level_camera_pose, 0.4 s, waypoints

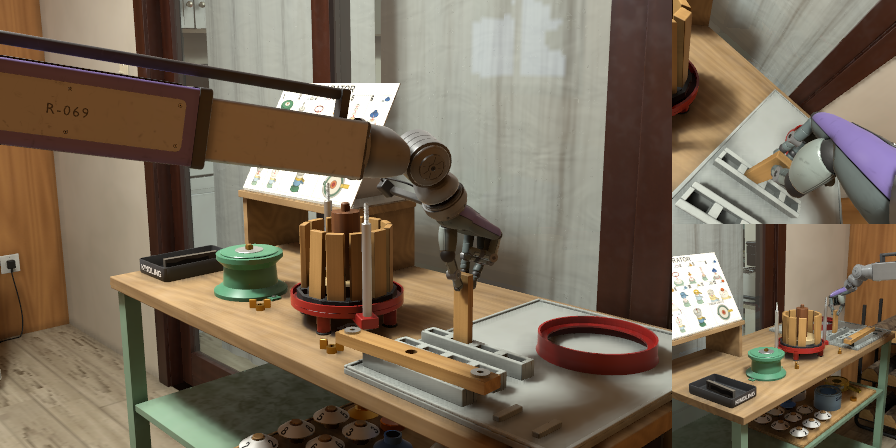R 191 323 1139, 0 100 0, 76 0 65, 7, tips 15 36 122, 24 58 122, 6 57 123, -8 29 72, -16 30 62. Base. Camera 456, 0 20 98, 100 2 0
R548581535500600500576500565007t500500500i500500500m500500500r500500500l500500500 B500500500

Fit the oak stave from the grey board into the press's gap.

R548579535500600500576500565000t502518493i499493498m499491496r500498494l500500496
